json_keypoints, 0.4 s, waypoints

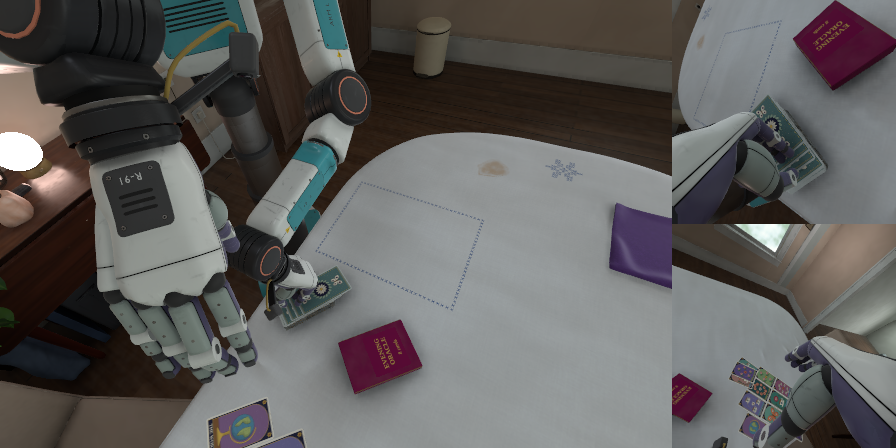R 633 14 414, 0 0 -100, 100 0 0, 93, tips 15 -10 122, 21 103 119, 4 105 123, -13 105 119, -28 101 98. L 479 11 47, -1 -43 -90, 22 -88 42, 15, tips 16 -32 122, 24 -62 123, 7 -63 123, -9 -32 78, -18 -33 71. Camera 773 94 659, -60 8 -80, 27 96 -10
{"right": {"points": [632.9, 13.6, 533.9, 576.2, 13.6, 413.9, 689.3, 13.6, 413.8], "thumb": [14.8, -9.7, 122.0], "index": [21.3, 103.4, 119.1], "middle": [3.9, 105.1, 122.9], "ring": [-12.6, 105.4, 119.5], "little": [-28.4, 101.5, 98.4]}, "left": {"points": [479.5, 63.1, 155.6, 482.5, -4.2, 54.8, 474.9, 26.4, 40.1], "thumb": [15.5, -32.5, 122.0], "index": [23.6, -61.6, 122.7], "middle": [6.6, -62.8, 123.0], "ring": [-9.0, -31.7, 78.5], "little": [-18.4, -32.6, 70.6]}}

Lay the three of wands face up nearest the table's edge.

{"right": {"points": [632.8, 13.8, 533.9, 576.2, 13.7, 413.9, 689.3, 13.8, 413.9]}, "left": {"points": [479.3, 81.9, 167.1, 484.6, 10.2, 69.5, 476.9, 40.3, 53.2], "thumb": [15.4, -32.8, 121.4], "index": [23.8, -62.4, 123.0], "ring": [-9.1, -31.3, 77.7], "little": [-17.7, -32.8, 70.9]}}
